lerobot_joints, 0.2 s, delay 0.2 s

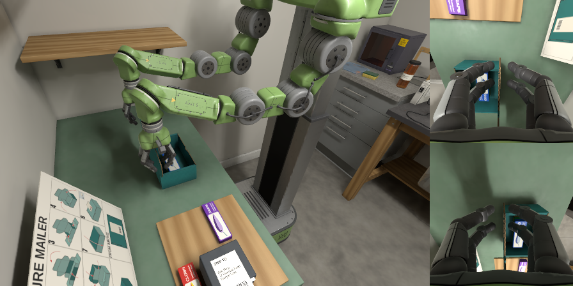R joints -3 21 59 28 127 139 -50, 617 -173 995, 0 0 -100, -100 0 0, 23, tips 18 -19 147, 18 20 147, -18 20 146, -18 -19 146. L joints -8 24 52 35 56 -143 -115, 617 122 995, 0 1 -100, 100 0 0, 22, tips 19 18 146, 18 -20 147, -18 -20 146, -18 19 146. Torso joints 749. Base. Camera 715 693 1550, -37 -68 -64, -89 44 4
{"right_j1.pos": -2.7, "right_j2.pos": 21.2, "right_j3.pos": 59.4, "right_j4.pos": 27.8, "right_j5.pos": 126.9, "right_j6.pos": 138.7, "right_j7.pos": -50.3, "right_grip.pos": 18, "right_thumb_x.pos": 18.4, "right_thumb_y.pos": -18.8, "right_thumb_z.pos": 146.6, "right_index_x.pos": 18.4, "right_index_y.pos": 20.2, "right_index_z.pos": 146.5, "right_middle_x.pos": -18.4, "right_middle_y.pos": 19.9, "right_middle_z.pos": 146.2, "right_ring_x.pos": -18.4, "right_ring_y.pos": -19.4, "right_ring_z.pos": 146.3, "left_j1.pos": -8.2, "left_j2.pos": 23.9, "left_j3.pos": 52.0, "left_j4.pos": 34.7, "left_j5.pos": 55.9, "left_j6.pos": -143.1, "left_j7.pos": -115.4, "left_grip.pos": 17, "left_thumb_x.pos": 18.6, "left_thumb_y.pos": 18.1, "left_thumb_z.pos": 146.3, "left_index_x.pos": 18.4, "left_index_y.pos": -19.9, "left_index_z.pos": 146.6, "left_middle_x.pos": -18.4, "left_middle_y.pos": -20.1, "left_middle_z.pos": 146.5, "left_ring_x.pos": -18.4, "left_ring_y.pos": 18.7, "left_ring_z.pos": 146.3, "t1.pos": 749.2, "forward.pos": 0.0, "left.pos": 0.0, "turn_left.pos": 0.0}

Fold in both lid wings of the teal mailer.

{"right_j1.pos": -2.7, "right_j2.pos": 20.8, "right_j3.pos": 59.5, "right_j4.pos": 28.1, "right_j5.pos": 127.0, "right_j6.pos": 138.6, "right_j7.pos": -50.2, "right_grip.pos": 5, "right_thumb_x.pos": 18.4, "right_thumb_y.pos": -9.9, "right_thumb_z.pos": 146.8, "right_index_x.pos": 18.4, "right_index_y.pos": 11.7, "right_index_z.pos": 146.8, "right_middle_x.pos": -18.4, "right_middle_y.pos": 13.4, "right_middle_z.pos": 146.4, "right_ring_x.pos": -18.4, "right_ring_y.pos": -12.1, "right_ring_z.pos": 146.6, "left_j1.pos": -8.2, "left_j2.pos": 23.7, "left_j3.pos": 51.9, "left_j4.pos": 35.0, "left_j5.pos": 55.8, "left_j6.pos": -142.9, "left_j7.pos": -115.6, "left_grip.pos": 6, "left_thumb_x.pos": 18.7, "left_thumb_y.pos": 11.5, "left_thumb_z.pos": 146.3, "left_index_x.pos": 18.4, "left_index_y.pos": -11.7, "left_index_z.pos": 146.6, "left_middle_x.pos": -18.4, "left_middle_y.pos": -12.0, "left_middle_z.pos": 146.5, "left_ring_x.pos": -18.4, "left_ring_y.pos": 12.5, "left_ring_z.pos": 146.3, "t1.pos": 749.2, "forward.pos": 0.0, "left.pos": 0.0, "turn_left.pos": 0.0}
